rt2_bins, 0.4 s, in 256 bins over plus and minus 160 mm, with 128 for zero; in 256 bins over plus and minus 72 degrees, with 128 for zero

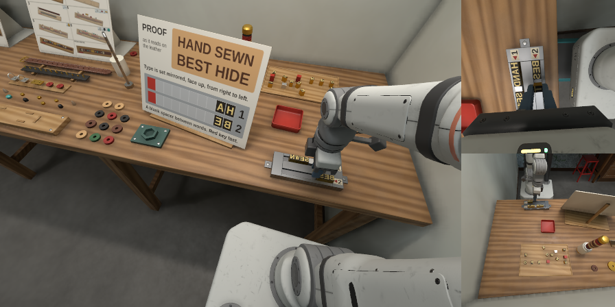R 319 23 62, 1 -11 -99, -100 -6 0, 17. Base. Camera -8 170 541, 54 16 -83, 29 -96 0

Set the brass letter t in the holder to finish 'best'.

0 128 128 123 128 128 128 231 128 128 128
